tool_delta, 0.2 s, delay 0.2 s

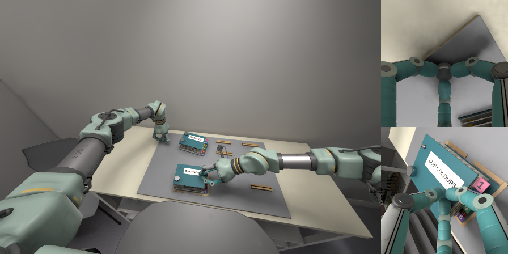R 57 542 283, -76 64 11, 63 77 -9, 5, tips 0 -11 147, 9 5 146, -9 5 146. L -173 613 563, -1 100 0, 32 0 95, 20, tips 0 18 132, 16 -9 132, -15 -8 133. Base. Camera 630, 0 67 75, 100 0 0

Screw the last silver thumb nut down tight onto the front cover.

R500502501500500500504t500500500i501502502m498505501 L490490483500500481484t500497498i496503497m504502497 B500500500
